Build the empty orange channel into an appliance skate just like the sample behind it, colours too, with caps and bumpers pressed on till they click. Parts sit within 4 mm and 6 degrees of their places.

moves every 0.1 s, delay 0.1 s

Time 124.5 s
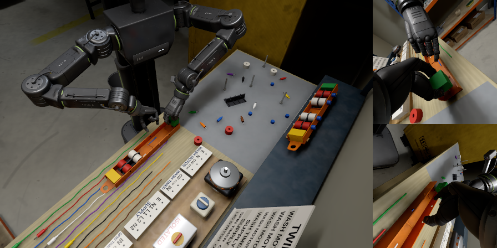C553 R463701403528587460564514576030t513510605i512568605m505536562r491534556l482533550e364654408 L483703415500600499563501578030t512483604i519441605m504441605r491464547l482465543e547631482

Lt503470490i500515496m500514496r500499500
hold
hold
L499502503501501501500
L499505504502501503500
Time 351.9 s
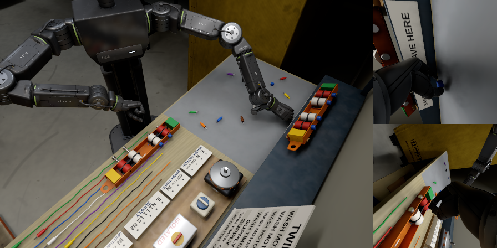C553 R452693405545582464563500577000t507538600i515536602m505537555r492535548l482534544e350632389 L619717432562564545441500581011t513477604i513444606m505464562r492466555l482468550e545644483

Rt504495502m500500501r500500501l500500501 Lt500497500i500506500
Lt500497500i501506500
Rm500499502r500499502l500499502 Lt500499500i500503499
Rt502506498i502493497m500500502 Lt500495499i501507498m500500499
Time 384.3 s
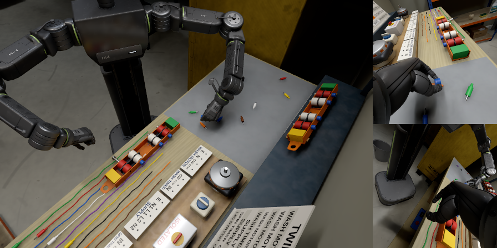C553 R403693374500600500562500578015t512520604i513559606m506537562r492534555l482533550e334632396 L514708418465588533547486587004t513471604i514447605m506462553r492464547l482465543e546644491

L449518465500512521500t501492498i501509497
L462523474500509517500t500497499i500503499m500500501
R500499501 L475525484500506511500t500500499i500499500m500500501
R500499501 L488520493t500501499i500498500
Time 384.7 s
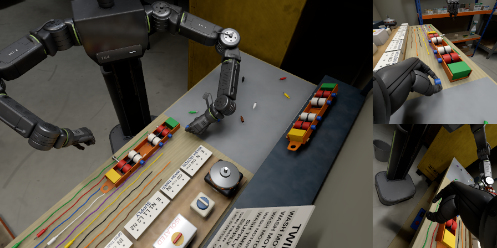C553 R403693374500600500562500578015t512520604i513559606m506537562r492534555l482533550e333632396 L499713407452579539560498580006t513472604i513446605m506462553r492464547l482465543e541653476

Lt500502500
Lt500502500i501498500
L499501501499500500500t500506500i500495500m500500501r500501501l500501501
Lt500506500i500496500m500501504r500500503
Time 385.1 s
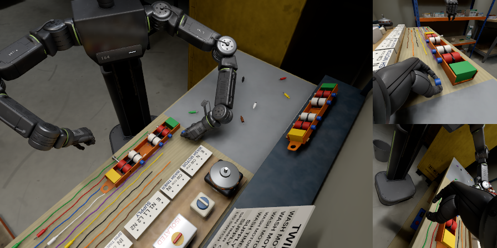C553 R403693374500600500562500578015t512520604i513559606m506537562r492534555l482533550e334632396 L497717406450577539561500579009t513474604i513444605m506462553r492464547l482465543e539656474

Lt500505500m500502506r500501503l500502504
L500499501500500500500t500503501m499501506r500503504l500501503
Lm499500505r500502505l501501505
hold
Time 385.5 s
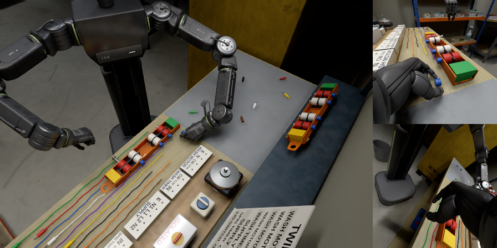C553 R403693374500600500562500578015t512520604i513559606m506537562r492534555l482533550e334632396 L497717406450577539561500579016t513480604i513440605m505464560r492466551l482467546e539656474

Lt500501500i499500500r500499503l501500503
hold
Ll500500501
L500500502
hold
Lm500500501
hold
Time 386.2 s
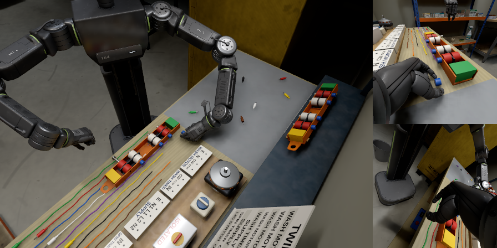C553 R403693374500600500562500578015t512520604i513559606m506537562r492534555l482533550e334632396 L497717406450577539561500579017t513481604i512440605m505463562r492466555l482467550e539656474

hold
R507508503497500497500t500504501i500494500 L500499501497500496500
R515517506494500493500 L499499502493501492500
R525527509490501488500t500504500i500494500 L498498502489501487500
R531534510487501484500t500506500i501494500 L497498502487502484500
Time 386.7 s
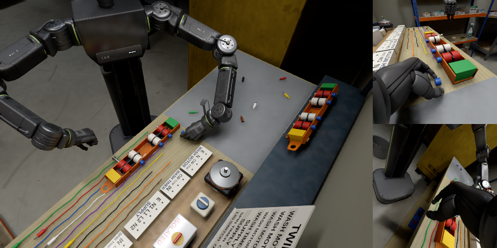C553 R407697375505600496562500578008t512524605i513553606m506537562r492534555l482533550e334635396 L497717407455582535562500578017t513481605i513440605m505463562r492466555l482467550e540654476

R534538508486501482500t500506500i501494500 L497498502485502482500i500501500
R534538504486501482500t500505500i501493500 L497498502484502481500
R529533498489501486500t500506500i500494500 L496499503484502481500t498500500e507484511
R522526494492500491500t500506500i500494499 L496499503484502481500e506483508
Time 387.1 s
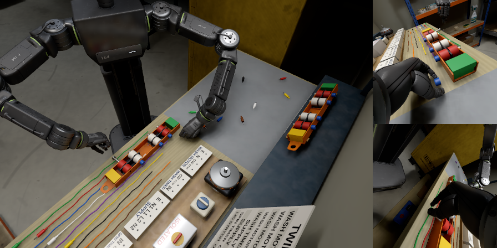C553 R418709376522596482563500578000t513530605i514546606m506537562r492534555l482533550e335642396 L497717407474594521563500577017t514481605i513441605m505463562r492466555l482467550e543650480

R514517494495500495500t500506500 L496499503484502482500
Rt500503499i501496499 L496499502485502483500t498497500i499502500
Rt501508497i502491497r500500499l500500499 L497499502487502486500t499495500i500505500
Rt501505498i501495498m500500498r500500498l500500498 L497499502490501489500t499495500
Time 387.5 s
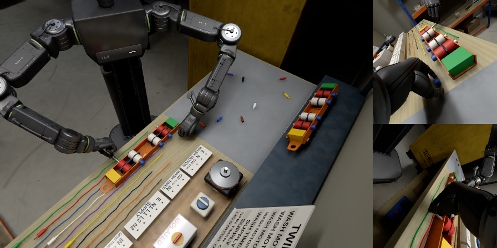C553 R422713374526594478563500578000t512534605i514542605m506537562r492534555l482533550e337645396 L497717407493600506565500576014t513479605i512442605m505463562r492466555l482467550e544645483

Rt501506498i501495498m500500497r500500497 L498499502493501493500t500495500i500505500
Rt501505499i500496499l500500498 Lt500496500i500505500
Rt500504499i499500500m500500499r500500499l500500499 Lt500495500i500505500
Ri499500500m500500501r500500501l500500501 Lt500495500i501506500
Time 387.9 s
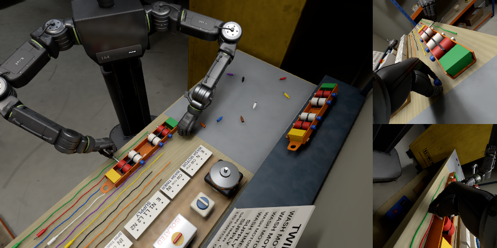C553 R422713374526594478563500578000t512533605i514542605m506537559r492534552l482533548e337645396 L496717407499600500566500576007t513474605i513447606m505463563r492466555l482467550e545644484

Rt501507498i501496498r500500501l501500500 Lt500496499i501505499
Rt501506498m500500499r500500499 L499500501t501490496i502512495m500500498r500500498l500500498
Ri501495498r500501498l500501498 Lt502483493i503518492m500500497
Lt502480492i503518492r500500497
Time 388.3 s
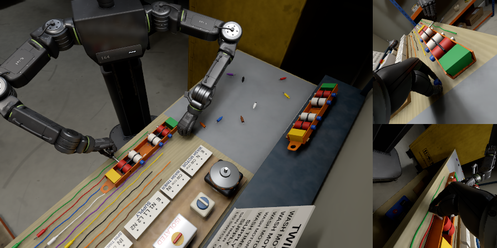C553 R422713374526594478563500578000t512534604i514543605m506537559r492534552l482533547e337645396 L496717407499600500566500576005t513473604i513449605m505463561r492466554l482467549e545644484

Rm500500499 Li503517493m500500497l501500498
Lr500500498
Lm500500497r500500498l501500498
Lt502481493r500500498l500500498
Rt500504498i501495498
Lm500500498r500500498l500500498
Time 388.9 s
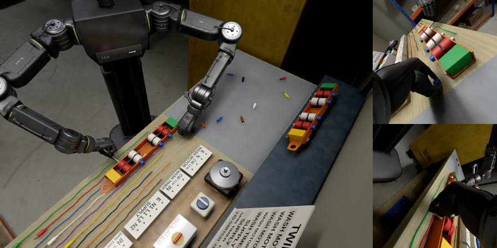C553 R422713374526594478563500578000t512534604i515543605m506537558r492535551l482534546e337645396 L496717407499600500566500575004t513473604i513449605m505463556r492466549l482467545e545644484

R500499501
Ri501496499
Lm500500498r499499499l500499499
hold
Rt501504499
Lm500499498r500499499l500499499
L498493500
L497482498
L489472490
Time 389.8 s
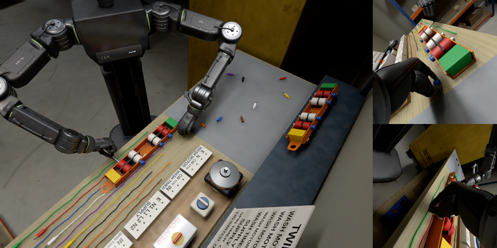C553 R422713374526594478563500578000t512534604i515543605m506537558r492535551l482534546e337645396 L496717407499600500566500575005t513473604i513449605m505462552r492465547l482465543e545644484

L477465477
L465465464500499500500
L456468454e481490444
Rt500504498i500497498 L450474449e474492437
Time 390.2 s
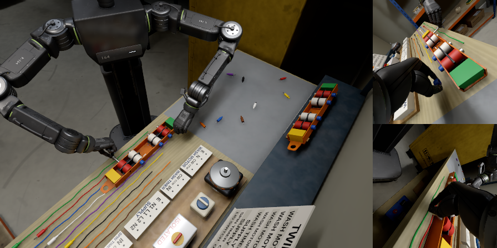C553 R422713374526594478563501578000t512534604i515543605m506537558r492535551l482534546e337645396 L489707399499600500565500576005t513473604i513449605m505462552r492465547l482465543e542642474

L448477447
Ri500497499 L446482446
Rt501503499 L446485446499499500500
L445488445
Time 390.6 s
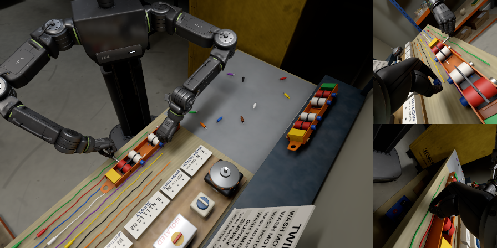C553 R422713374526594478563500578000t512535603i515544605m506537558r492535551l482534546e337645396 L473700382499600501565500576005t513473604i513449605m505462552r492465547l482465543e532640454

L445492444499499500500e446502445
L446498445e440503447
Re503498498 L447506446499499500500
L456514456
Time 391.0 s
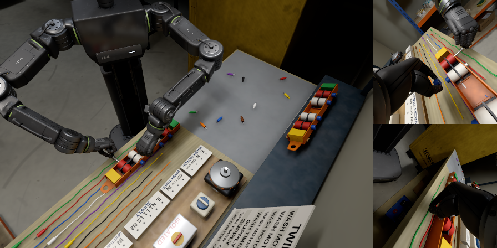C553 R422713374526594478563500578000t512534604i515543605m506537558r492535551l482534546e337644396 L456698364499600502564499577005t513473604i513449605m505462552r492465547l482465543e514641437

L470522471
L484523485
L494517495
L499509499
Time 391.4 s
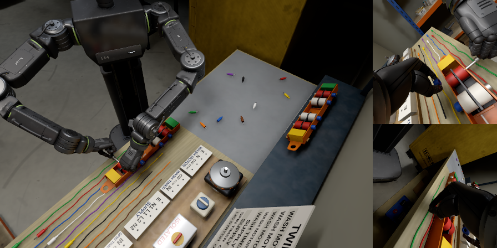C553 R422713374526594478563500578000t512534604i515543605m506537558r492535551l482534546e337644395 L447704354499600501564499577005t513473604i513449605m505462552r492465547l482465543e503645432

L500503501499499500500
L501501501
hold
Lt503481493r500499499
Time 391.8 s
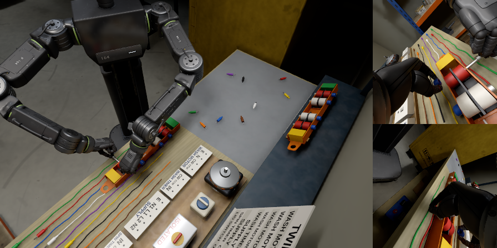C553 R422713374526594478563500578000t512534604i515543605m506537558r492535551l482534546e337644395 L446706354499600501563500577005t513473604i513449605m505462552r492465547l482465543e503646432

hold
hold
hold
hold
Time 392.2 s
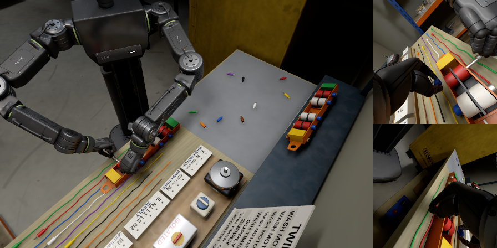C553 R422713374526594478563500578000t512534604i515543605m506537558r492535551l482534546e337644395 L446706354499600500563500577005t513473604i513449605m505462552r492464547l482465543e503646432

L501499502
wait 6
L500506501501499502500
R501499501 L500512501503499504500
R503499500 L500515501503499504500
